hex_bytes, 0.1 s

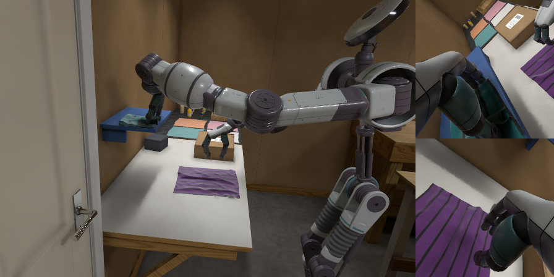R 78 543 1387, 0 100 -1, -100 0 8, 46, tips 21 25 153, 30 91 154, 6 91 154. L -216 329 1227, -20 98 4, -12 2 -99, 97, tips 21 1 154, 30 -116 155, 6 -116 155. Base. Camera 1509, 2 32 95, 100 -7 0

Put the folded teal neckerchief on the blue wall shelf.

8008008008008008009D68008008008008008008008008007F580D8058008008005088027C380080082380080080E800800800800
